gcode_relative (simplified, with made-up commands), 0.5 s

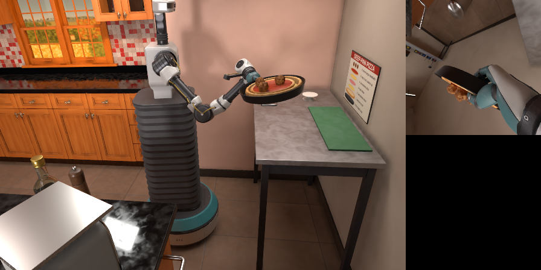R 463 -550 377, 15 -90 41, 26 -37 -89, 29, tips 16 35 121, 22 79 125, 4 80 125, -12 80 122, -27 75 109. Base. Camera 247 -1679 740, -3 89 -46, 100 0 -5

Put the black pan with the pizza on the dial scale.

G91 G1 X0.2 Y0.0 Z-0.1 A0.0 B0.0 C0.0 S14.5
M100 (base) 15.1 -15.5 -3.2
